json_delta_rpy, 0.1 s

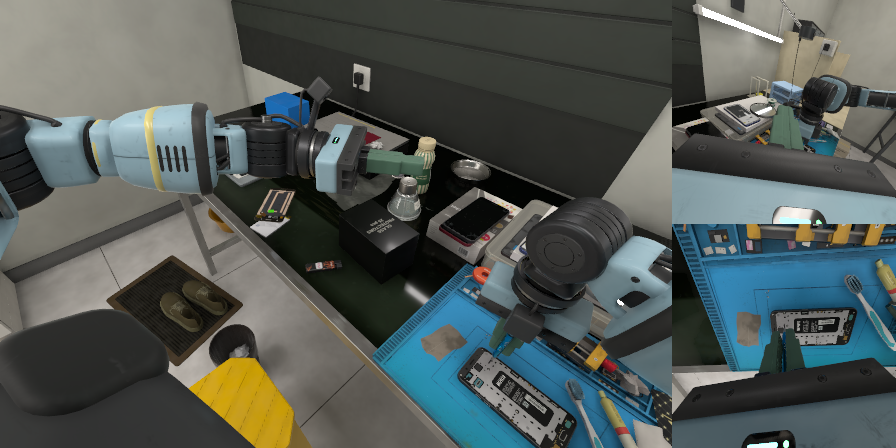R 527 -29 76, 0 1 -100, -7 -100 -1, 7. L 564 161 288, 34 -94 0, -94 -34 0, 0. Base. Camera 201 46 507, 63 41 -66, 55 -84 0

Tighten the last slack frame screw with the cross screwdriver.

{"right": {"position": {"x": 0.7, "y": 2.1, "z": -0.5}, "rotation": {"roll": -0.1, "pitch": -0.2, "yaw": 12.1}, "grip": 0.04}}
